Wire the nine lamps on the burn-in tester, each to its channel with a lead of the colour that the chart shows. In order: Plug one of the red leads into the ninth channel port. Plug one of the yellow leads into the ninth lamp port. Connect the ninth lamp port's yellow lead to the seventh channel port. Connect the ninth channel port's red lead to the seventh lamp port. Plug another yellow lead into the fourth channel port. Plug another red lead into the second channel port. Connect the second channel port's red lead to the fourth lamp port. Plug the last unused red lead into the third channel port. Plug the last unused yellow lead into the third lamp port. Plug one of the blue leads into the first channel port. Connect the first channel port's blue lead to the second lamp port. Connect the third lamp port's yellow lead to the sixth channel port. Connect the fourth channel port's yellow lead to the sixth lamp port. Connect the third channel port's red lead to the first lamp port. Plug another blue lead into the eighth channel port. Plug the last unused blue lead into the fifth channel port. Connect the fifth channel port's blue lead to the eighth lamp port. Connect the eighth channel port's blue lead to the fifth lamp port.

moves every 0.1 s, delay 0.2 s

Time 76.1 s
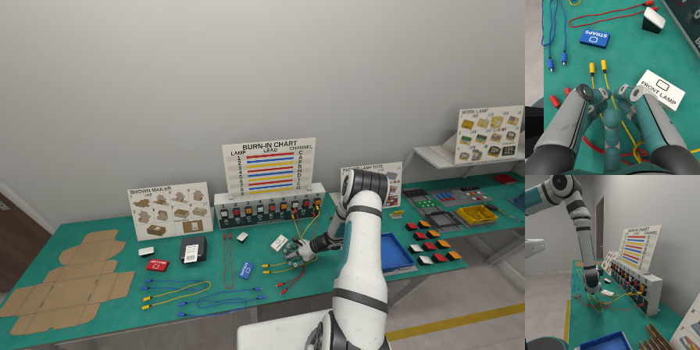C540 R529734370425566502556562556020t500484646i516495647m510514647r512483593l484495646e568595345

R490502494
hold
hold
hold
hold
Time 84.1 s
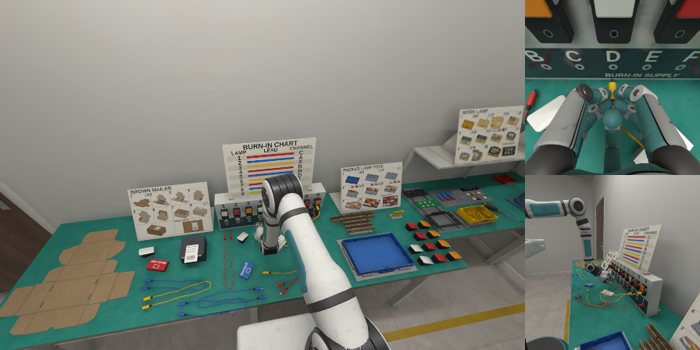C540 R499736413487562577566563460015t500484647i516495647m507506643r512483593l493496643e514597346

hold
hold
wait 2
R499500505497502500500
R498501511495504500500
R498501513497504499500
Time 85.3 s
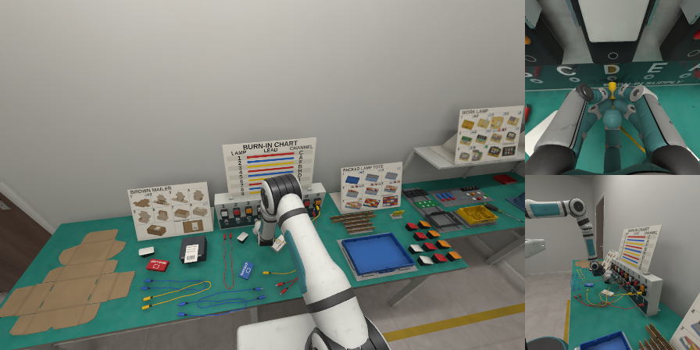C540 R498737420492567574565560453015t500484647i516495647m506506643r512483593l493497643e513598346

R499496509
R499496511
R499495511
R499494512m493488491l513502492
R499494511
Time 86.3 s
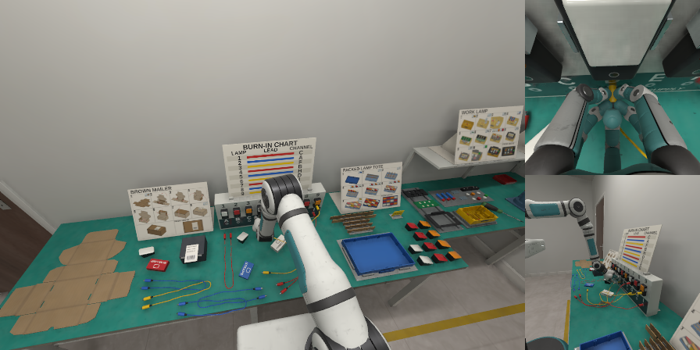C540 R497736424492567573565560453016t500484647i516495647m506509643r512483593l491499643e513598346

R501500496
hold
Rl510505493
Rm490491492
hold
hold
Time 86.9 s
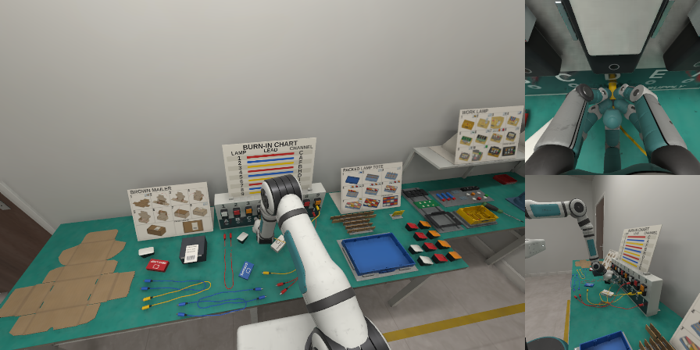C540 R498737422492567574565560453015t500484647i516495647m507506643r512483593l493496643e513598346

Rm504506500l493498500
hold
Rm504506500l493498500
Rm505506500l492497501
Rm503504501l495498501
Rl498499501
hold
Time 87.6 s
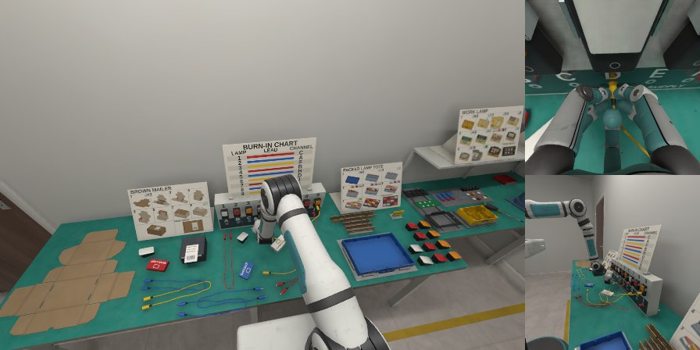C540 R498737422492567574565560453021t500484647i516495647m512513642r512483593l485494643e513598346

hold
hold
R502491490m499499501l501501501
R502482480m497499502l501501502
R499477470m496498501
R495478462501499500500m497499502l501501502
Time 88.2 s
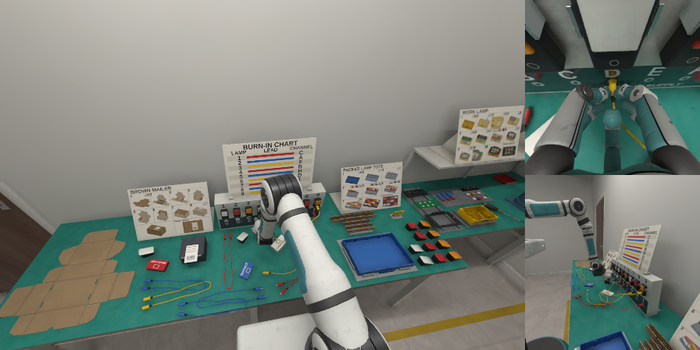C540 R498733418492567574565560453022t500484647i516495647m513514645r512483593l484494645e513594344

R487481460502499500500
R476486463502499500500
R465492472501499501500
R458497481501499501500
R454500486502499500500
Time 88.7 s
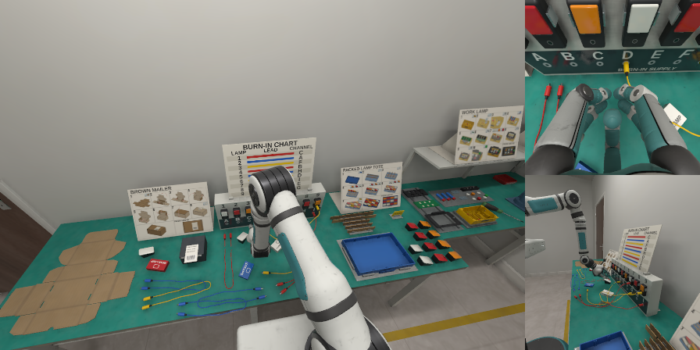C540 R487725399490565576565562456020t500484646i516495647m510513647r512483593l485495647e503584336

R453502487502499500500
R454507487
R457512487501498501500
R460516488
R465517490501499500500
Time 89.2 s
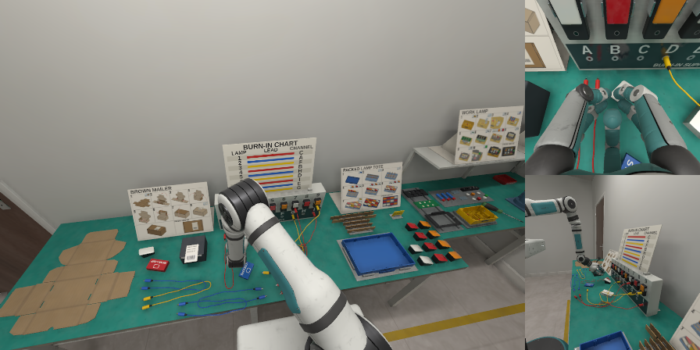C540 R463728393488563577566563459020t500484646i516495647m510513647r512483593l485495647e486590327

R473515492
R481510494
R491504496
hold
hold
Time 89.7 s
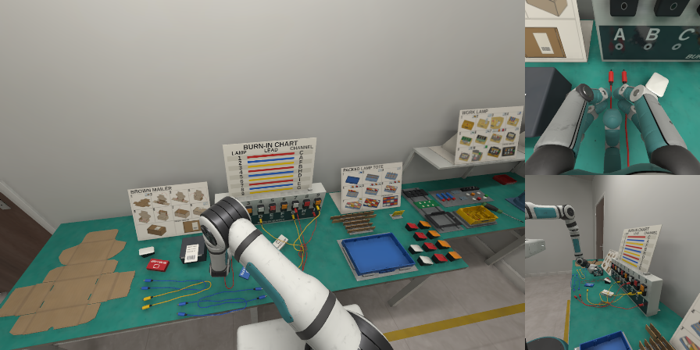C540 R449735389488562577566563460020t500484646i516495647m510513647r512483593l485495647e478598322

hold
R500499500
hold
hold
hold
hold
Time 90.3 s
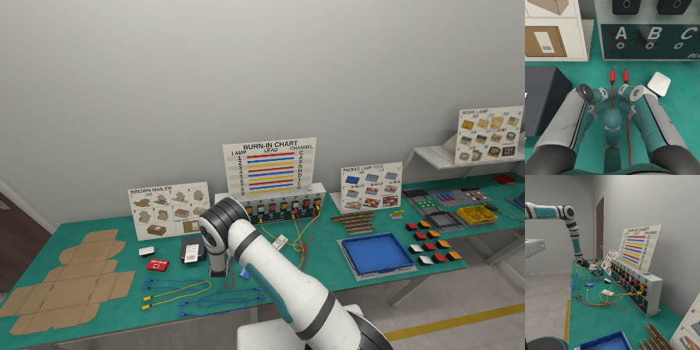C540 R449735389488562577566563460020t500484646i516495647m510513647r512483593l485495647e478598322

hold
R502498500
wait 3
R500503508
R498507519
R497511526500500501500
R496514528501500501500
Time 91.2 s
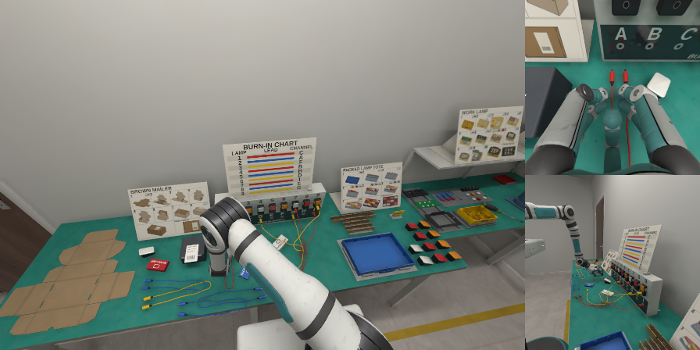C540 R449737394488562578566563460020t500484646i516495647m510513647r512483593l485495647e479601324

R497518523
R499521516
R500519508
R500514503
R501506500
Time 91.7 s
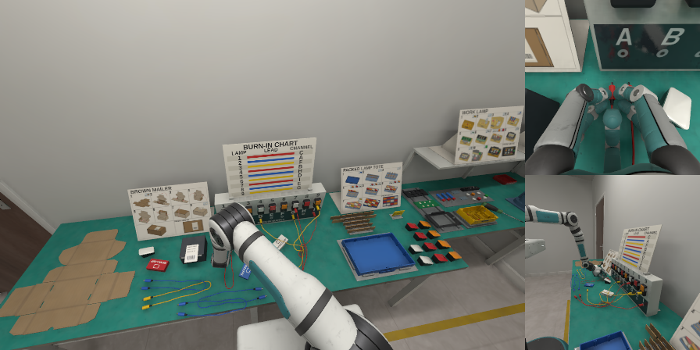C540 R447747404487561578566564460020t500484646i516495647m510513647r512483593l485495647e480613329

Rl499501500
R501501499m498504501l496503501
Rm497506502l495504501
Rm492497499l506507499
Rm489491493l512508493
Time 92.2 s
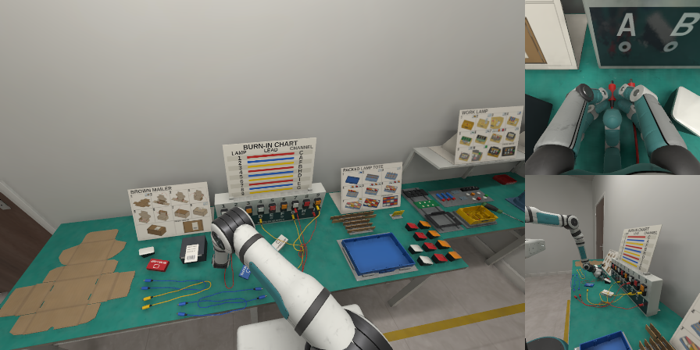C540 R446749405487561578566564461019t500484646i516495647m510511646r512483593l486494646e480615329

Rm490492493l511507493
R502500499m494498497l504504496
Rl502505498
hold
Rm495499498
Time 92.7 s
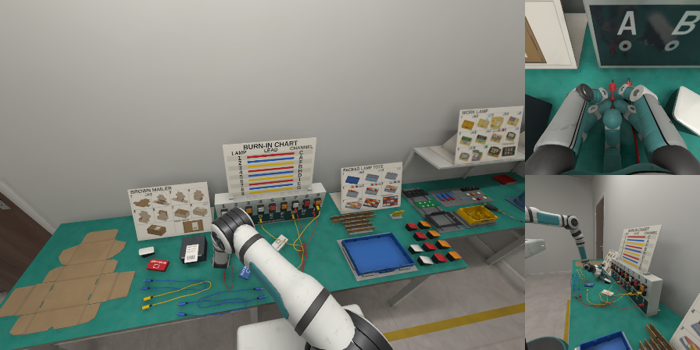C540 R447749405487561578566564461015t500484646i516495647m506507644r512483593l491497644e480615329

hold
hold
hold
Rm491488490l514504490
hold
Rm491489491l513505491
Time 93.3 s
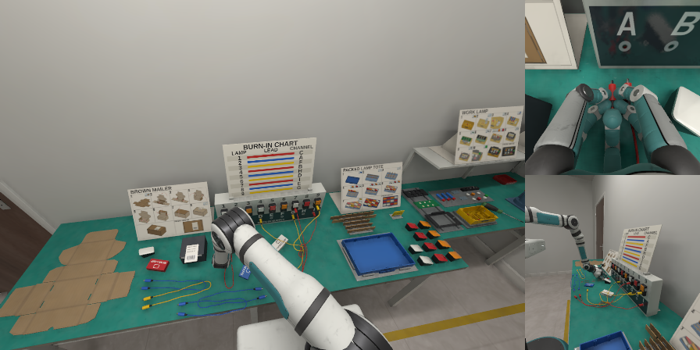C540 R447749405487561578566564461015t500484646i516495647m506507644r512483593l491497644e480615329

Rm491492492l511507492
hold
hold
hold
hold
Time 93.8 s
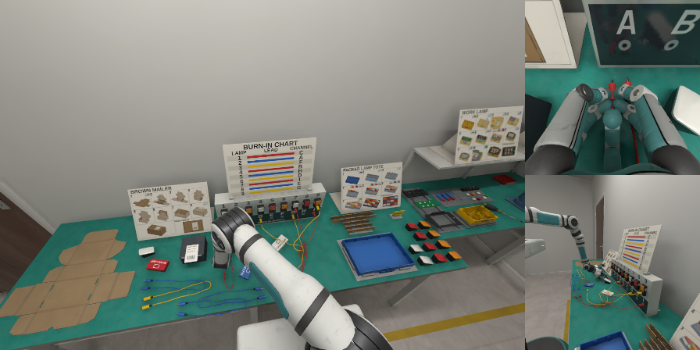C540 R447749404487561578566564460015t500484647i516495647m506505643r512483593l492496643e480615329

hold
R501488497
R502476494
R505464488
R510458482499500500500
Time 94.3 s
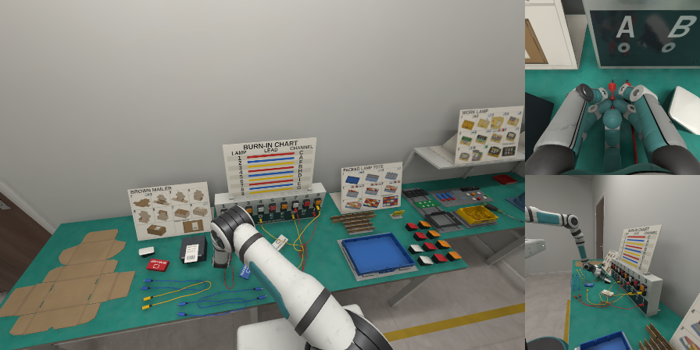C540 R447744403487561578566564461014t500484647i516495647m506506643r512483593l492496643e481610328

R518458477
R526464477
R537478490
R543494508
R533513523499500500500
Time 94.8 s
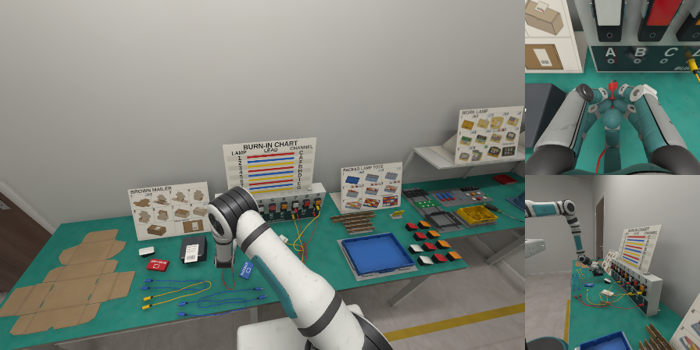C540 R461726395487562577566564460014t500484647i516495647m506506643r512483593l492496643e486589326

R517523531
R507522527
R503516519
R501507509
hold
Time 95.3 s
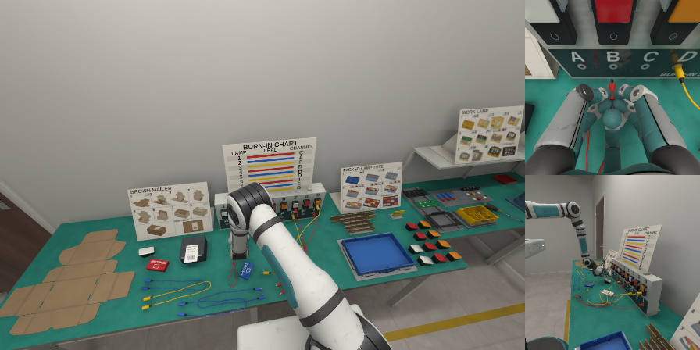C540 R467735407487563577566563460014t500484647i516495647m506506643r512483593l492496643e492598335

R501498500
hold
hold
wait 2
R500500505499501500500
R499502512498501499500
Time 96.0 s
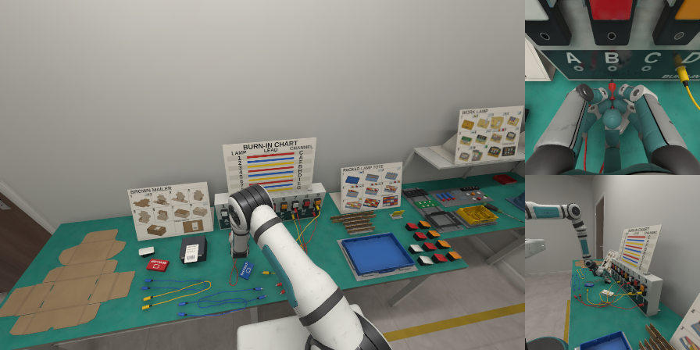C540 R467736408487563577566563459014t500484647i516495647m506506643r512483593l492496643e493599336

R499501515498500499500
R499500513498500500500
R499499510
R500499507
R500498507
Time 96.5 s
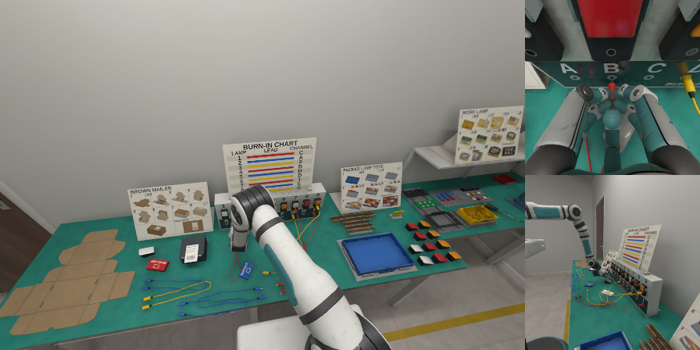C540 R466737415488565575566561457014t500484647i516495647m506506643r512483593l492496643e494601337

R499497508
R499497510
R499496511
R499495512
R498494512m494488492l514502492
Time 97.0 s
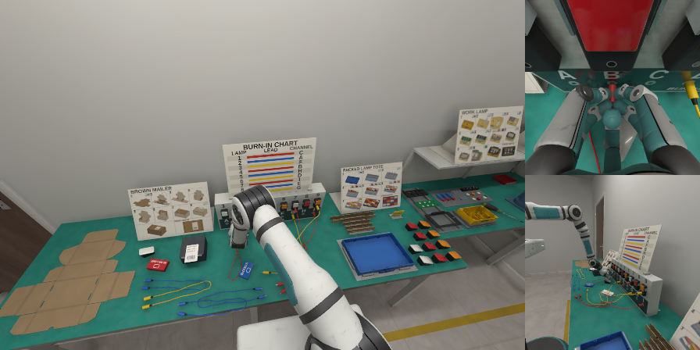C540 R466737418488566574566561456016t500484647i516495647m504509643r512483593l490500643e495602338

R498494512m494487492l514502492
hold
R500498506
R500500503
R501501500
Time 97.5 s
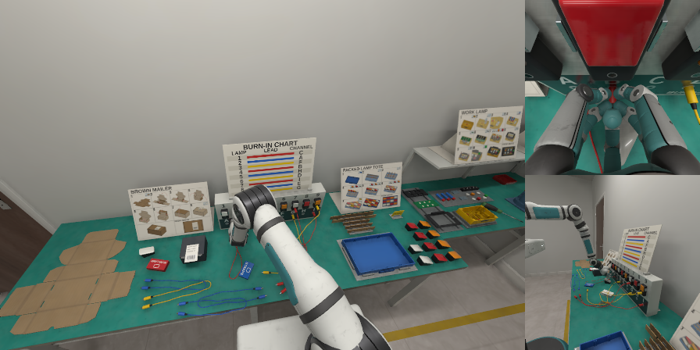C540 R466736419488566574566561456016t500484647i516495647m504510643r512483593l490500644e495601339

R502501497
R502500497
hold
R501499499
Rl511507492
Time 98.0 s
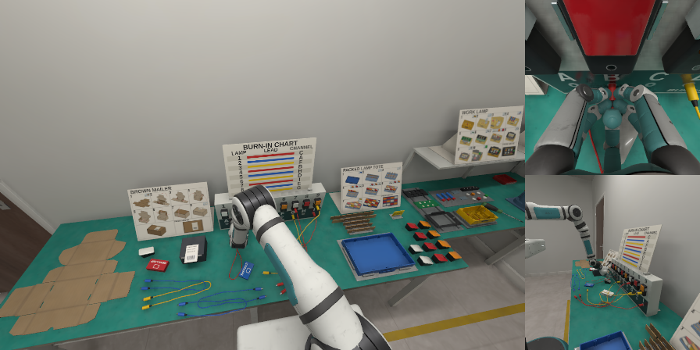C540 R466737417488565575566562457015t500484647i516495647m506506643r512483593l492496643e495602338

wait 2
Rm504506500l493498500
hold
Rm504506500l493498500
Rm505508502l491497502
Rm502504503l496499503
Rm499500502l500501502
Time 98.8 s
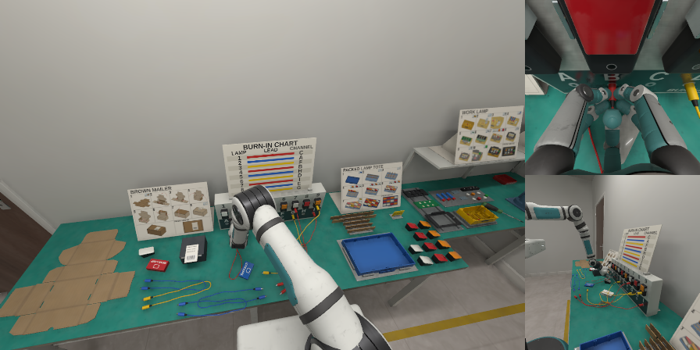C540 R466737417488565575566562457020t500484647i516495647m511513643r512483593l484494643e495602338

Rm498498501l503502501
Rm498498501l502501501
hold
hold
hold
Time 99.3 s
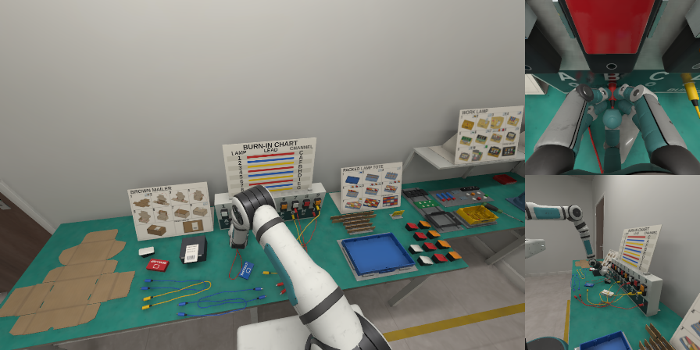C540 R466737417488565575566562457020t500484647i516495647m510513646r512483593l484495647e495602338

R502491490501501500500
R503484480501503500500
R503481469501507500500
R501485461501511500500
R491492458502514500500
R481501461502514499500
